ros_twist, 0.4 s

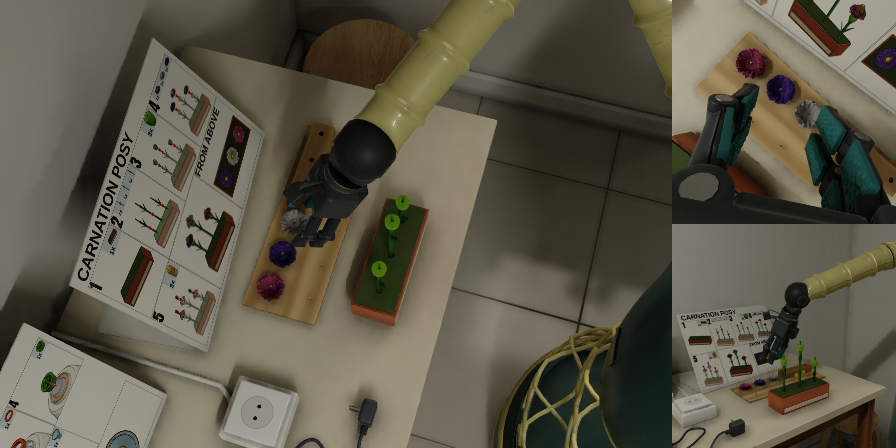R 713 -42 133, 37 17 -91, 43 -90 0, 57. Base. Camera 451 449 1382, 16 -37 -92, -95 -30 -4

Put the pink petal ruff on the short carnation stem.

twist: {linear: {x: 0.081, y: 0.156, z: -0.109}, angular: {x: 0.00, y: -0.01, z: 0.50}}
gripper: {position: 0.057}
cmd_vel: {linear: {x: 0.000, y: 0.000}, angular: {z: 0.000}}
